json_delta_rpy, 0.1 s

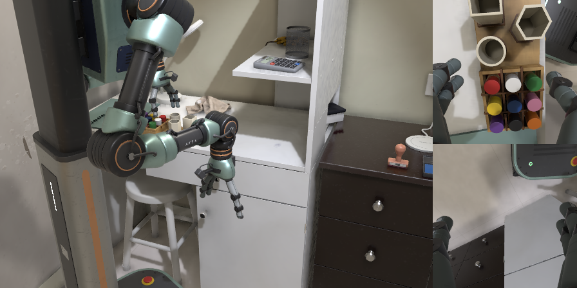R 204 -260 762, 0 0 -100, 0 100 0, 126, tips 0 -75 146, 12 74 147, -12 74 147. L 380 272 850, 4 -19 -98, -95 -30 2, 105, tips 0 61 146, 12 -61 147, -12 -61 148. Base. Camera -497 -1093 1462, 57 70 -43, 77 -64 -2

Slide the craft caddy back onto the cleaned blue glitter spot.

{"left": {"position": {"x": -4.3, "y": 3.2, "z": 0.7}, "rotation": {"roll": 2.3, "pitch": 0.8, "yaw": 1.3}, "grip": 1.00, "thumb": {"thumb_x": 0.0, "thumb_y": 1.2, "thumb_z": -0.5}, "index": {"index_x": 0.0, "index_y": -4.4, "index_z": -0.9}, "middle": {"middle_x": 0.0, "middle_y": -5.2, "middle_z": -0.6}}}
